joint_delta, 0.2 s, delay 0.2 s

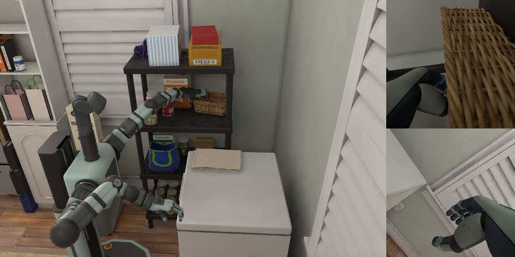R joints 155 66 62 137 72 14 -28, 459 -259 187, 38 -5 -93, 92 9 37, 44, tips 12 11 105, 17 68 105, 4 68 105, -10 68 102. L joints 129 42 -53 39 -20 -4 -31, 514 812 204, 12 77 -63, -95 -11 -31, 6, tips 13 -34 102, 18 -52 105, 4 -52 105, -11 -50 102. Torso joints 584. Camera 641 -1144 1127, -9 85 -51, 100 9 -3

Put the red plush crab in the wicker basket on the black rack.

R500500500500500500500499t500500500i500500500m500499500r500500500 L503496499506501502501494t501481491i499514494m500507498r500502499
